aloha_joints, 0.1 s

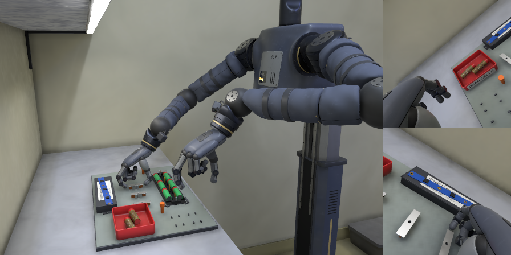R joints 49 32 -76 92 24 -57 73, 573 -102 21, 0 18 -98, 100 0 0, 36, tips 15 12 112, 15 82 114, 7 44 74, -10 40 66, -21 39 60. L joints 53 66 -72 130 34 -70 69, 462 224 154, 1 0 -100, -100 1 -1, 72, tips 15 -4 124, 23 -90 125, 6 -90 125, -10 -40 66, -21 -39 59. Torso joints 794. Base. Camera 716 955 477, -30 -92 -23, -95 31 -1
[0.933, 1.152, -1.264, 2.265, 0.600, -1.227, 1.205, 0.74, 0.015, -0.004, 0.124, 0.023, -0.090, 0.125, 0.006, -0.090, 0.125, -0.010, -0.040, 0.066, -0.021, -0.039, 0.059, 0.852, 0.565, -1.330, 1.598, 0.415, -0.995, 1.266, 0.38, 0.015, 0.012, 0.112, 0.015, 0.082, 0.114, 0.007, 0.044, 0.074, -0.010, 0.040, 0.066, -0.021, 0.039, 0.060, 0.794, 0.000, 0.000, 0.000]

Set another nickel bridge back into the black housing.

[0.933, 1.152, -1.264, 2.265, 0.600, -1.227, 1.206, 0.74, 0.015, -0.004, 0.124, 0.023, -0.091, 0.125, 0.006, -0.090, 0.125, -0.010, -0.041, 0.066, -0.021, -0.039, 0.059, 0.851, 0.565, -1.330, 1.598, 0.414, -0.995, 1.266, 0.34, 0.016, 0.016, 0.107, 0.016, 0.078, 0.108, 0.007, 0.044, 0.074, -0.010, 0.040, 0.065, -0.021, 0.039, 0.060, 0.794, 0.000, 0.000, 0.000]
